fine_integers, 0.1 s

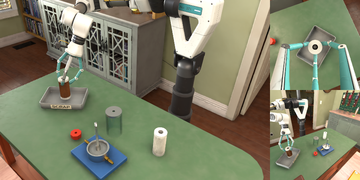R 525 -359 118, 41 -13 -90, -69 -69 -21, 44, tips 0 -28 199, 25 15 199, -24 16 199. Camera 1010 551 744, -61 -56 -56, -69 73 2
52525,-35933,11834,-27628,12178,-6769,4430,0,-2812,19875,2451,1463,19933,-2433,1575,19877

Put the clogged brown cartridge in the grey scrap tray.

52554,-35861,9491,-27627,12163,-6775,2937,0,-938,19359,-49,-37,19033,93,202,18994
